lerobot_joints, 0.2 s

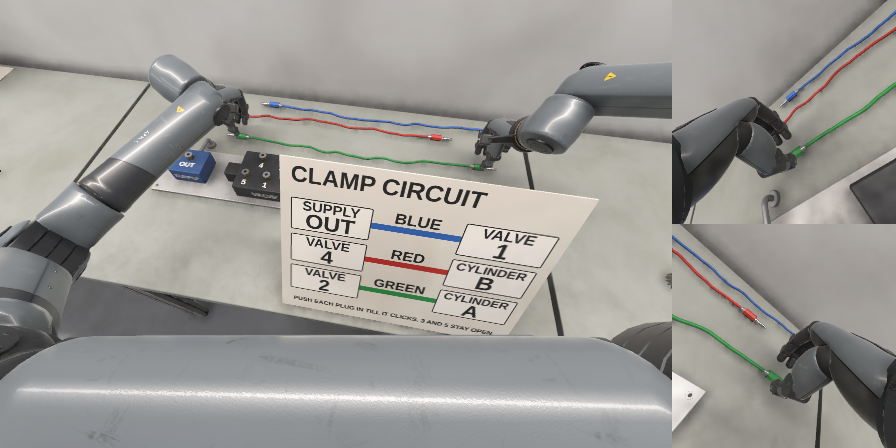R joints 97 85 -124 99 -117 29 -116, 570 -357 49, 2 -4 -100, 99 -15 2, 29, tips 17 24 124, 26 69 125, 6 69 125, -13 40 67. L joints 33 47 -34 93 38 -61 26, 676 253 52, 4 4 -100, -98 20 -3, 23, tips 17 -27 124, 25 -67 125, 6 -67 124, -13 -40 67. Torso joints 683. Base. Head 0 62. Camera 114 0 558, 47 0 -88, 0 -100 0
{"right_j1.pos": 97.1, "right_j2.pos": 84.7, "right_j3.pos": -123.6, "right_j4.pos": 98.9, "right_j5.pos": -117.5, "right_j6.pos": 28.7, "right_j7.pos": -116.2, "right_grip.pos": 31, "right_thumb_x.pos": 17.0, "right_thumb_y.pos": 23.6, "right_thumb_z.pos": 123.9, "right_index_x.pos": 25.6, "right_index_y.pos": 69.5, "right_index_z.pos": 124.8, "right_middle_x.pos": 5.6, "right_middle_y.pos": 69.4, "right_middle_z.pos": 124.6, "right_ring_x.pos": -13.1, "right_ring_y.pos": 40.0, "right_ring_z.pos": 66.7, "left_j1.pos": 32.7, "left_j2.pos": 46.6, "left_j3.pos": -33.9, "left_j4.pos": 92.6, "left_j5.pos": 38.1, "left_j6.pos": -60.8, "left_j7.pos": 25.8, "left_grip.pos": 24, "left_thumb_x.pos": 17.1, "left_thumb_y.pos": -26.9, "left_thumb_z.pos": 123.5, "left_index_x.pos": 25.3, "left_index_y.pos": -66.6, "left_index_z.pos": 124.8, "left_middle_x.pos": 5.6, "left_middle_y.pos": -67.1, "left_middle_z.pos": 124.3, "left_ring_x.pos": -13.1, "left_ring_y.pos": -40.3, "left_ring_z.pos": 66.7, "t1.pos": 682.7, "forward.pos": 0.0, "left.pos": 0.0, "turn_left.pos": 0.0, "pan.pos": 0.0, "tilt.pos": 61.9}

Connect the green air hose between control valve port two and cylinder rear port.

{"right_j1.pos": 93.3, "right_j2.pos": 82.0, "right_j3.pos": -122.4, "right_j4.pos": 97.2, "right_j5.pos": -122.3, "right_j6.pos": 27.3, "right_j7.pos": -111.0, "right_grip.pos": 30, "right_thumb_x.pos": 17.1, "right_thumb_y.pos": 23.6, "right_thumb_z.pos": 123.9, "right_index_x.pos": 25.3, "right_index_y.pos": 69.7, "right_index_z.pos": 124.8, "right_middle_x.pos": 5.6, "right_middle_y.pos": 69.6, "right_middle_z.pos": 124.7, "right_ring_x.pos": -13.1, "right_ring_y.pos": 40.0, "right_ring_z.pos": 66.8, "left_j1.pos": 31.3, "left_j2.pos": 45.2, "left_j3.pos": -34.9, "left_j4.pos": 90.5, "left_j5.pos": 36.2, "left_j6.pos": -57.7, "left_j7.pos": 25.8, "left_grip.pos": 25, "left_thumb_x.pos": 17.0, "left_thumb_y.pos": -26.5, "left_thumb_z.pos": 123.7, "left_index_x.pos": 25.4, "left_index_y.pos": -67.1, "left_index_z.pos": 124.9, "left_middle_x.pos": 5.6, "left_middle_y.pos": -67.0, "left_middle_z.pos": 124.3, "left_ring_x.pos": -13.1, "left_ring_y.pos": -40.3, "left_ring_z.pos": 66.8, "t1.pos": 682.9, "forward.pos": 0.2, "left.pos": 0.0, "turn_left.pos": 0.0, "pan.pos": 0.0, "tilt.pos": 61.9}
